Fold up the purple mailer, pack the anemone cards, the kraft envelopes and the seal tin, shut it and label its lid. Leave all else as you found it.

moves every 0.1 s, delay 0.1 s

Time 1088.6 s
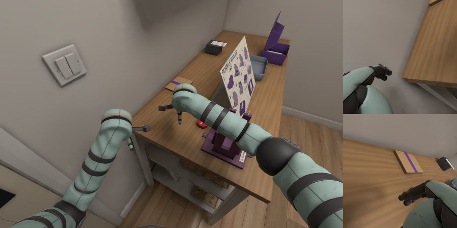C546 R509621365500600500510500599080t513493604i518585606m504586605e562582291 L456620335500600500541500409080t512531589i518390590m503389590e427621269 E509540

Re508471511
Re507465511
Re504463510
Re499462509
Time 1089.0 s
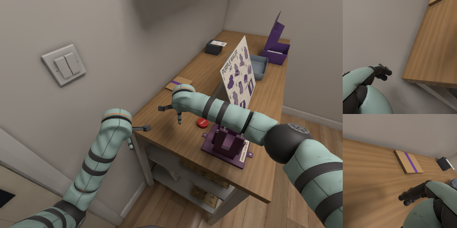C546 R509622365501600500510500599080t513493604i518585606m504586605e565572294 L456620335500600500541500409080t512531589i518390590m503389590e427621268 E509540

Re495463507
Re491464505
Re487466503
Re485469501
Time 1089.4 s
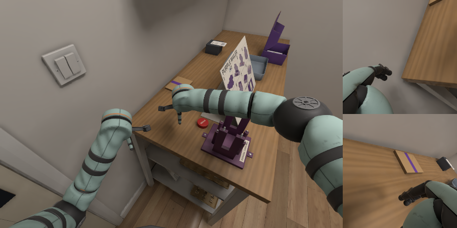C546 R509622365500600500510500599080t513493604i518585606m504586605e564555297 L456620335500600500541500409080t512531589i518390590m503389590e427621269 E509540

Re489481500
R501498498
hold
hold
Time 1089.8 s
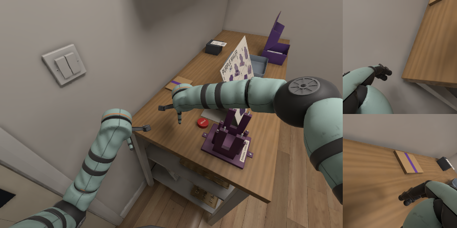C546 R509621365500600500510500599080t513493604i518585606m504586605e560546298 L456620335500600500541500409080t512531589i518390590m503389590e427621269 E509540

R501498499
R504498499500502500500t500504500i500498500m500496500
R513499498500508499500i500497500
R522500498499513498500
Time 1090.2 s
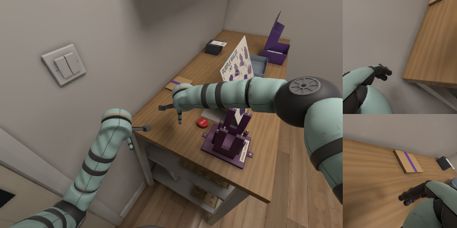C546 R510621365500600500512500599078t513494604i518584606m504585605e560546298 L456620335500600500541500409080t512531589i518390590m503389590e427621268 E509540

R525501499499515498500t500505500i500499500m500498500
R525501499499516498500t499500500m499500500
R525500498499516497500t500499500
R524500498499515497500
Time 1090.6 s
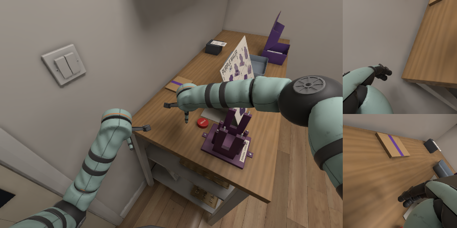C546 R520622365503600498533501594070t513499605i518582606m504581605e562545298 L456620335500600500541500409080t512531589i518390590m503389590e427621269 E509540

R524500499499515498500
R525500499499516498500
R525500499500515497500e498501500
R520500499500512497500e496501500
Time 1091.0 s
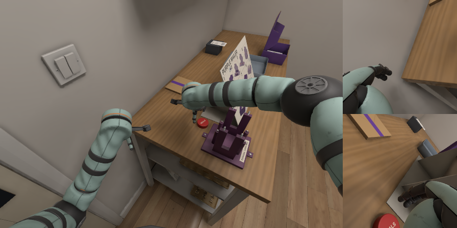C546 R531623364505600496554501584072t513497604i518582606m503582605e563545298 L456620335500600500541500409080t512531589i518390590m503389590e427621269 E509540

R510499498500507499500
hold
hold
hold
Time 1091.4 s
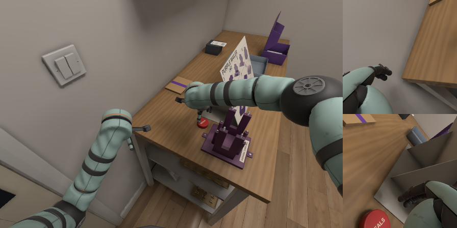C546 R536624364507600495564500577072t513497604i518582606m503582605e562545298 L456620335500600500541500409080t512531589i518390590m503389590e427621269 E509540

hold
R501507499
R501516498
R501518498
R501516499500500500500
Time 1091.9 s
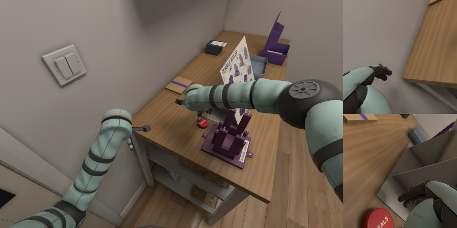C546 R536628364507600495564500577072t513497604i518582606m503582605e562548298 L456620335500600500541500409080t512531589i518390590m503389590e427621269 E509540

R501514498
R501511498
R500506498
R500501499
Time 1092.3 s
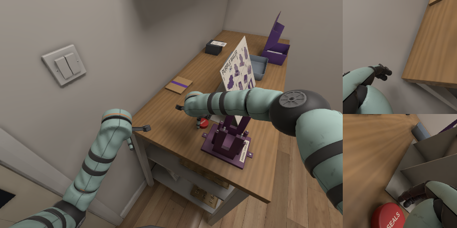C546 R536634364507600494564500577072t513497604i518582606m503582605e560553298 L456620335500600500541500409080t512531589i518390590m503389590e427621268 E509540

hold
hold
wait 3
R501497499
hold
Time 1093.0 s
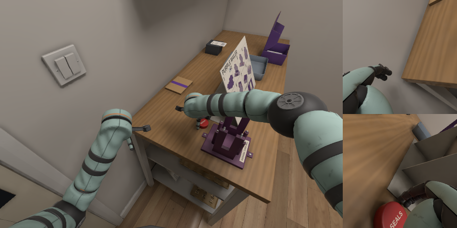C546 R536635364507600495564500577072t513497604i518582606m503582605e560554298 L456620335500600500541500409080t512531589i518390590m503389590e427621269 E509540

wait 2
Rt500506500i500496499m501494500
Rt500511500i500491499m501488500
Rt500512500i500490499m500488500
Rt500511500i500488500m500488500
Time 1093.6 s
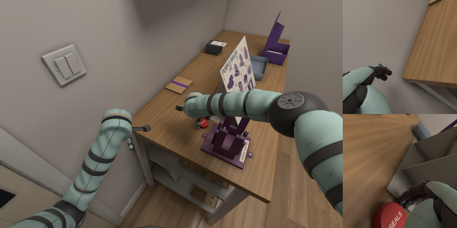C546 R536635364507600495564500577066t513500605i518579606m503579605e560554298 L456620335500600500541500409080t512531589i518390590m503389590e427621269 E509540

Rt500511500i500487500m500488500
Rt500500499i500497501m500501500
Rt500509499i500497500m500500499
Rt501518498i499493499m500498499
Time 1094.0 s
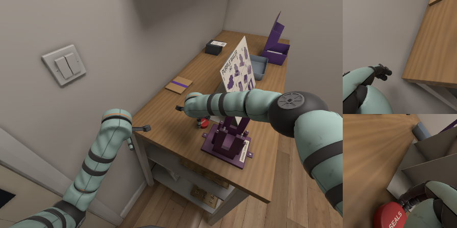C546 R536635364507600495564500577048t513507605i518568606m503567606e560554298 L456620335500600500541500409080t512531589i518390590m503389590e427621269 E509540

Rt502523497i499488498m500494499
Rt502520497
Rt502521497i500485498m500491499
hold
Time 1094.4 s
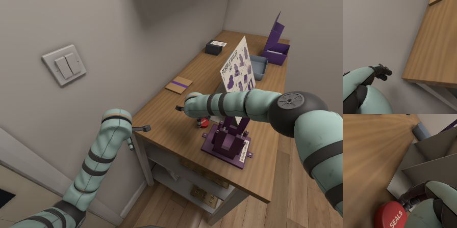C546 R536635364507600495564500577046t513510604i518569605m503569605e560554298 L456620335500600500541500409080t512531589i518390590m503389590e427621269 E509540

hold
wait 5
R500497498
R500493498
R500487498t500522496m501492498
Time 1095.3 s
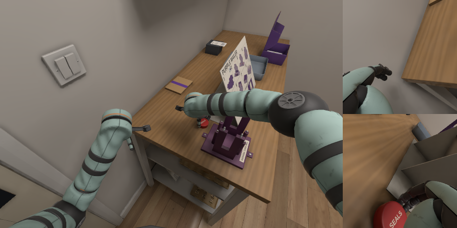C546 R536634364507600495564500577046t513510605i518569605m503568605e560553298 L456620335500600500541500409080t512531589i518390590m503389590e427621269 E509540

R499483497
R498477495
R495469492
R493464488e502472499
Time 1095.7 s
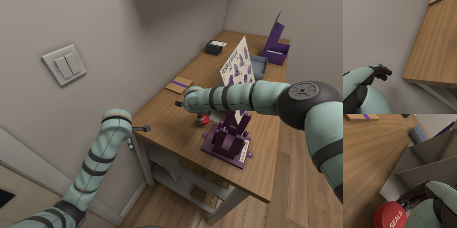C546 R535626363507600495564500577046t512510604i518569605m503568605e562548298 L456620335500600500541500409080t512531589i518390590m503389590e427621268 E509540

R492461487e501469497
R493459484500500501500
R494458481501499502500
R496458477501499503500t502522496
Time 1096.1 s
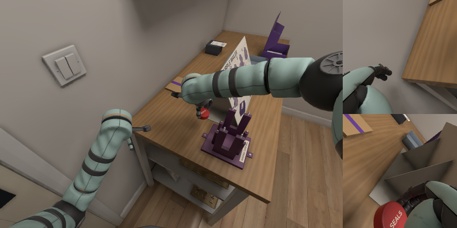C546 R532610357506600496563499577046t512510604i519569605m503568605e564534296 L456621335500600500541500409080t512531589i518390590m503389590e427621269 E509540

R498458473502499503500
R500458471502498503500
R504458471501496503500
R506464474500494502500
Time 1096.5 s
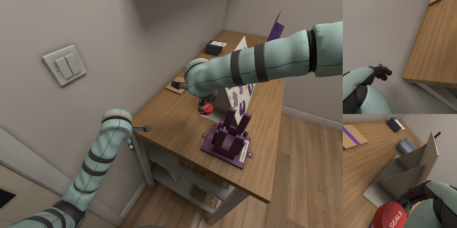C546 R531592346501600500561499579046t512510604i519569605m504568605e572518290 L456621335500600500541500409080t512531589i518390590m503389590e427621269 E509540

R508472479500493500500
R506481486499495500500
R503491494499498500500
R501497498
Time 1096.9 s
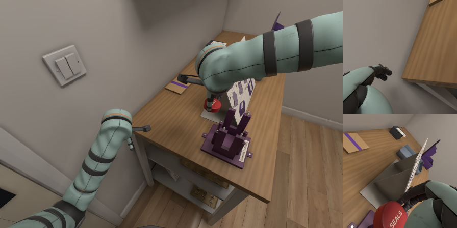C546 R533582339500600501554499584046t512510604i519569605m503568605e580509284 L456621335500600500541500409080t512531589i518390590m503389590e426621269 E509540

Rt503522496i498485498
hold
Re503509504
Re513523508
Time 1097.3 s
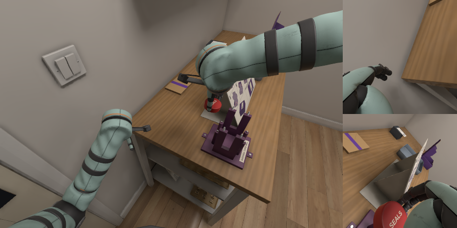C546 R533582339500600500554500584046t514510604i517569605m503568605e580509283 L456621335500600500541500409080t512531589i518390590m503389590e427621269 E509540

Re519536511
Re517541512
Re513541512
Rt500522496e510542509
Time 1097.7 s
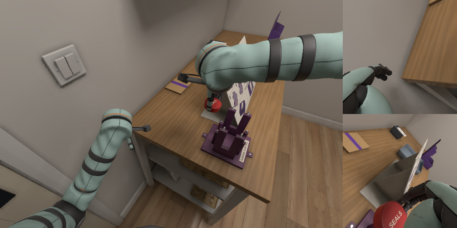C546 R533581338500600500554500584046t514510605i517569605m503568605e587522287 L456620335500600500541500409080t512531589i518390590m503389590e427621269 E509540

Re506546509
Re504539506
hold
hold
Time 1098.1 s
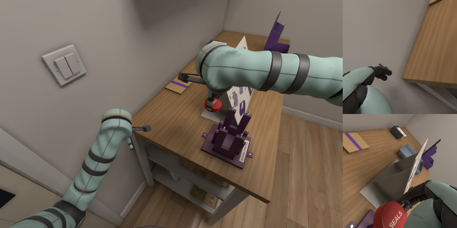C546 R533581338500600500554500584046t514510604i517569605m503568605e590539290 L456620335500600500541500409080t512531589i518390590m503389590e427621269 E509540

hold
B502500498
B509499488
B520498473
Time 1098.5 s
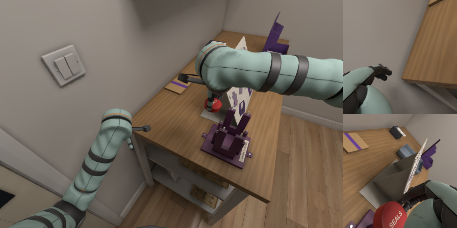C546 R533581339500600500554500584046t514510604i517569605m503568605e590540291 L456620336500600500541500409080t512531589i518390590m503389590e427621269 E509540

B531496457
Rt499522496 B540494445
R503501504 B546493437
B548493434
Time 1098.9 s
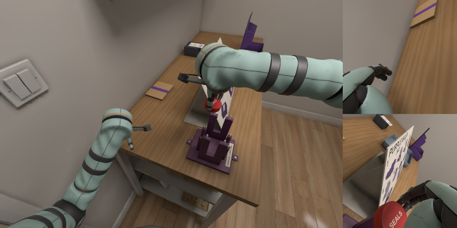C546 R534581339500600500554500584046t513510604i517569605m503568605e588540291 L456620336500600500541500409080t512531589i518390590m503389590e425621265 E509540

B546493437
B540494445
B530496457
B519498473
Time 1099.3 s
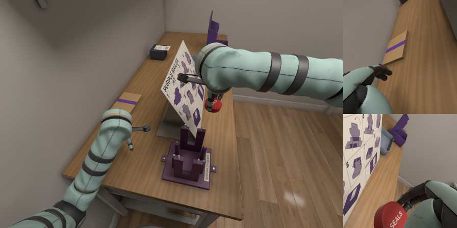C546 R533582338500600500554500584046t512510604i517569605m503568605e588539288 L456620334500600500541500409080t512531589i518390590m503389590e425621264 E509540

B508499489
hold
hold
Rt502521497i500486498
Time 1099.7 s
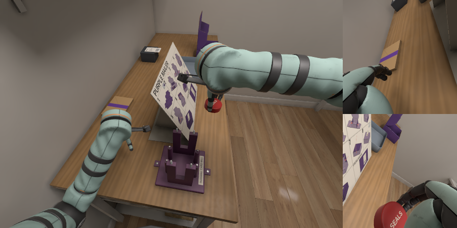C546 R533581338500600500554500584046t512510604i517569605m503568605e590539290 L456620335500600500541500409080t512531589i518390590m503389590e427621268 E509540

hold
hold
hold
hold
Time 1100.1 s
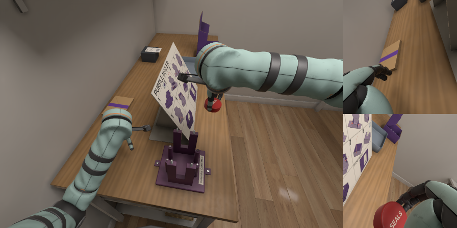C546 R533582339500600500554500584046t512510605i518568605m503568605e590540290 L456620335500600500541500409080t512531589i518390590m503389590e427621268 E509540

R501498496500499500500 L499498500
R510502493500494500500 L494499510503496499500
R521506490500488500500 L488500521505492498500
R527508487500484500500 L483501530507489498500
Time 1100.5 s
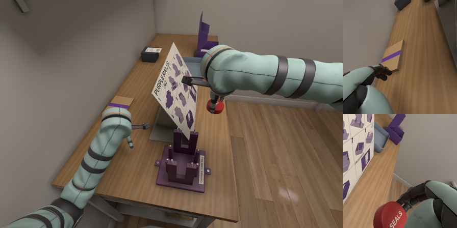C546 R536582337500600500548500587046t512510605i518568605m503568605e593541289 L454621339501600503545502411080t512531589i518390590m503389590e425620270 E509540

R530510484500483500500 L480502536509487498500
R532512482500483500500 L479501538509486497500e483484518
R532515480500483500500 L480501537508485497500e490484519
R533520477500484500500t502522496 L482500536507484497500
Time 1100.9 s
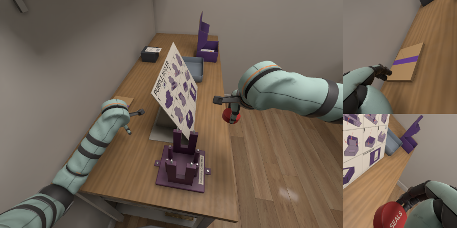C546 R549588330500600501524500597046t512510605i518568605m503568605e609551278 L445622355503599514562509422080t512531589i518390590m503389590e418614276 E509540

R533525475500486500500 L484499536506484497500
R532529473499489500500 L485499534505484497500
R529530473499492500500 L486499533504484497500
R523526477500494500500 L486498533504483496500
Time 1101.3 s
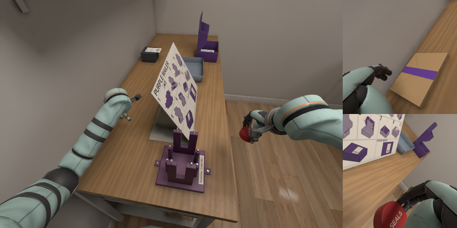C546 R562598321500600501506499600046t512510605i518568605m503568605e624559258 L439623370503598521578511438080t512531589i518390590m503389590e420609285 E509540

R518520482500495500500 L486498533504483496500e512479526
R510510490499497500500 L486499533503483497500e512475527
R502502496 L486499533503484497500e516472527
L487498531503485497500e518469526
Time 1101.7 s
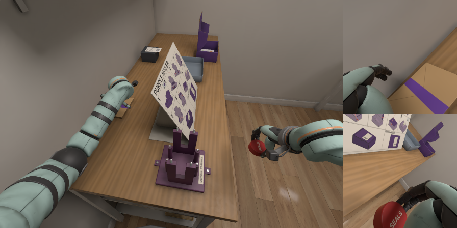C546 R570607313500600500499500600046t512510605i518568605m503568605e630560245 L433622385503597526591508460080t512531589i518390590m503389590e426600297 E509540

L489498527503486497500
L493498515502491499500
hold
L500497498501500500500
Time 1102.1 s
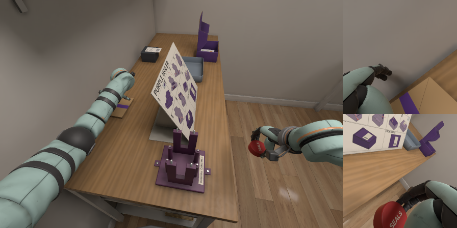C546 R570607313500600500499500600046t512510605i518568605m503568605e630560244 L429623397501596529598505479080t512531589i518390590m503389590e433588305 E509540

hold
hold
hold
hold
hold
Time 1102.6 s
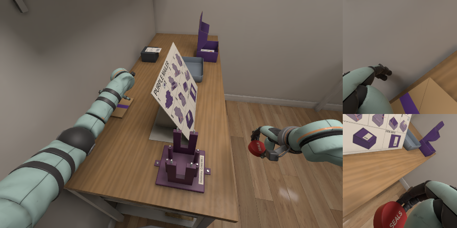C546 R570607313500600500499500600046t512510605i518568605m503568605e630560245 L429622397501596529598505479080t512531589i518390590m503389590e433588305 E509540

R499499499 L501498499
hold
Rt503522497i499486498
hold
hold
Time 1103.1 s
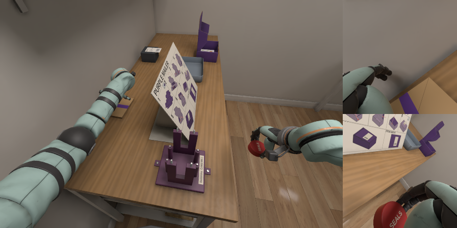C546 R569608313500600500499500600046t513510605i518568605m503568605e630560245 L429622397501596529598505478080t512531589i518390590m503389590e433588306 E509540

L496508497t500499501i500501501m500501501
L494517497500501500500t500495504i499504503m500503502
L494519497t500498501i500501501m500501501
L495518498t500494504i500504502m500503501
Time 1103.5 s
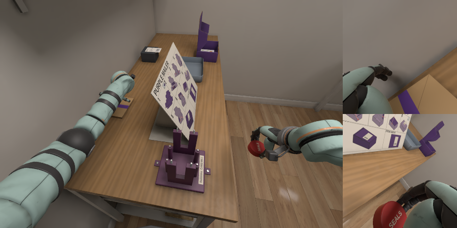C546 R569608313500600500499500600046t514510605i518568605m503568605e630560245 L428627396501596529597505478080t512530590i518391591m503390591e432589305 E509540

L497515498t501500500i500501500m500501500
Rt500522496 L499512498t500495503i500504502m500503501
L500511498t500503498i500498499m500499500
L500510498
